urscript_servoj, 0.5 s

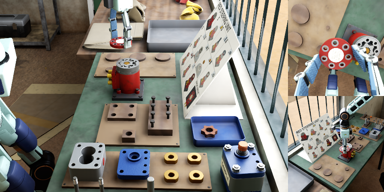R joints -18 26 -1 106 1 47 -5, 478 143 991, 0 1 -100, 37 -93 -1, 81. Torso joints 400. Base. Camera 314 -1095 1527, 16 83 -53, 98 -21 -2
servoj([-0.3105, 0.4558, -0.0092, 1.8587, 0.0187, 0.8275, -0.0939])
rq_move(105)
set_torso([0.400])
set_base([0.000, 0.000, 0.0000])

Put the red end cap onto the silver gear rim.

servoj([-0.1456, 0.4268, -0.0379, 1.8952, 0.0262, 0.8247, -0.2892])
rq_move(125)
